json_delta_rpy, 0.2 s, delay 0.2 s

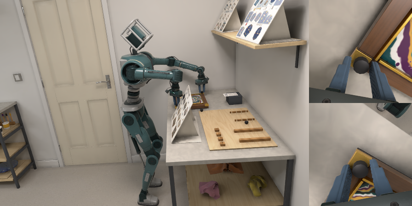R 319 71 59, 0 0 -100, -75 66 0, 31. L 543 389 61, 0 0 -100, -91 -41 0, 31. Base. Camera 482 -1887 770, -17 93 -33, 98 14 -11

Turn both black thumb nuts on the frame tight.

{"right": {"position": {"x": 0.0, "y": 0.1, "z": 0.0}, "rotation": {"roll": -0.4, "pitch": 0.0, "yaw": 3.1}}, "left": {"position": {"x": -0.1, "y": -0.1, "z": 0.3}, "rotation": {"roll": 0.1, "pitch": 0.0, "yaw": 2.6}}}
